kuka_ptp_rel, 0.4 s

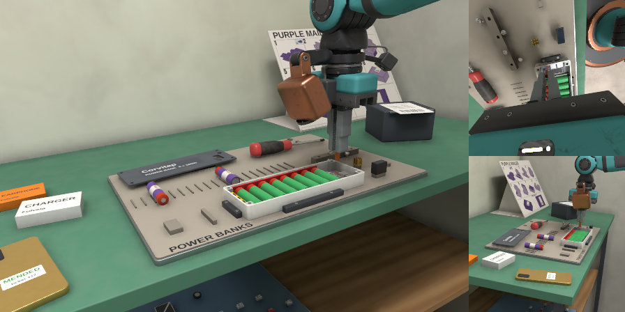R joints 3 -20 122 0 78 -91, 447 -20 921, 0 0 -100, -100 4 0, 6. Camera 25 431 1106, 82 -47 -32, -51 -86 -5

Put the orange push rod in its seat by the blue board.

PTP_REL {A1 0.06, A2 0.03, A3 0.61, A4 0.00, A5 -0.57, A6 0.43}
GRIP(0.0)
